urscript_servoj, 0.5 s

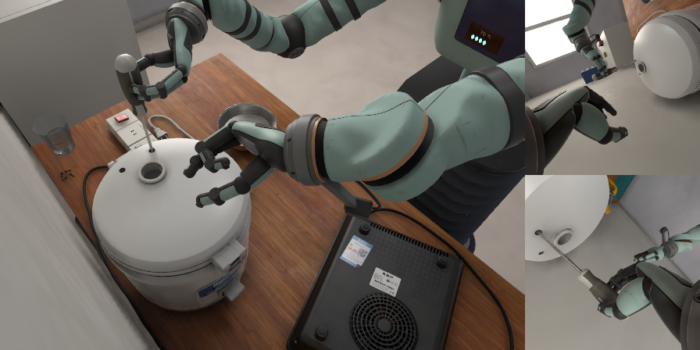R joints 48 33 8 92 78 -63 -92, 682 -273 392, 99 -10 -8, 9 99 -4, 23, tips 12 20 104, 19 57 105, 5 56 105. L joints 127 24 -137 47 37 37 18, 723 -46 427, 85 -25 -47, 28 96 0, 15, tips 13 -20 104, 13 -59 105, 5 -37 62. Torso joints 242. Camera 834 185 778, -39 -45 -80, -76 65 1
servoj([0.8330, 0.5708, 0.1418, 1.6125, 1.3612, -1.0964, -1.6072]) # right
rq_move(181) # right
set_thumb([0.012, 0.020, 0.104]) # right
set_index([0.019, 0.057, 0.105]) # right
set_middle([0.005, 0.056, 0.105]) # right
servoj([2.2159, 0.4114, -2.3988, 0.8204, 0.6416, 0.6508, 0.3171]) # left
rq_move(206) # left
set_thumb([0.013, -0.020, 0.104]) # left
set_index([0.013, -0.059, 0.105]) # left
set_middle([0.005, -0.037, 0.062]) # left
set_torso([0.242])

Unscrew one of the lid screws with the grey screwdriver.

servoj([0.9251, 0.6559, 0.1662, 1.3177, 1.9628, -1.3461, -1.9639]) # right
rq_move(228) # right
set_thumb([0.017, 0.036, 0.100]) # right
set_index([0.019, 0.049, 0.103]) # right
set_middle([0.005, 0.049, 0.102]) # right
servoj([2.2159, 0.4100, -2.4004, 0.8177, 0.6406, 0.6524, 0.3192]) # left
rq_move(207) # left
set_index([0.012, -0.059, 0.105]) # left
set_middle([0.005, -0.037, 0.063]) # left
